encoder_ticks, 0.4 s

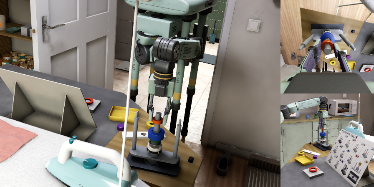R joints -65 111 86 61 -107 -103 -17, 750 327 200, 0 0 -100, 30 -95 0, 36. Torso joints 585. Camera 1670 732 760, -80 -42 -43, -50 86 8
1314,3308,3026,2742,835,874,1856,36,585

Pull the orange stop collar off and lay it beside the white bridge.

1331,3364,3013,2674,809,816,1889,26,585
